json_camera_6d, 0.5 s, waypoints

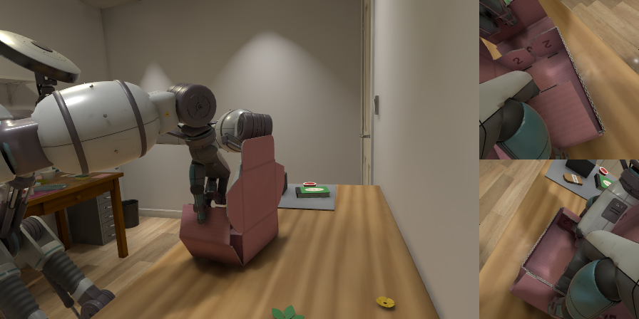R -74 124 677, -7 99 -8, 50 11 86, 0, tips 22 42 154, 27 59 153, 9 56 79. L 28 159 868, 19 84 51, 31 -55 78, 2, tips 15 -31 153, 30 -52 151, 7 -55 138. Base. Camera 351, -6 -99 -16
{"right": {"position": [-0.074, 0.124, 0.677], "rotation": [-0.865, -0.018, 0.502, 0.497, 0.106, 0.861], "gripper": 0.000, "thumb": [0.022, 0.042, 0.154], "index": [0.027, 0.059, 0.153], "middle": [0.009, 0.056, 0.079]}, "left": {"position": [0.028, 0.159, 0.868], "rotation": [-0.932, -0.009, 0.362, 0.308, -0.545, 0.780], "gripper": 0.002, "thumb": [0.015, -0.031, 0.153], "index": [0.030, -0.052, 0.151], "middle": [0.007, -0.055, 0.138]}, "base": [0.000, 0.000, 0.000]}

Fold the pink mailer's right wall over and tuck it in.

{"right": {"position": [-0.078, 0.128, 0.671], "rotation": [-0.866, -0.017, 0.500, 0.497, 0.080, 0.864], "gripper": 0.000, "thumb": [0.024, 0.064, 0.147], "index": [0.027, 0.052, 0.150], "middle": [0.009, 0.055, 0.079]}, "left": {"position": [0.028, 0.160, 0.867], "rotation": [-0.932, 0.000, 0.362, 0.297, -0.571, 0.765], "gripper": 0.000, "thumb": [0.024, -0.065, 0.143], "index": [0.028, -0.038, 0.143], "middle": [0.007, -0.051, 0.136]}, "base": [0.000, 0.000, 0.000]}
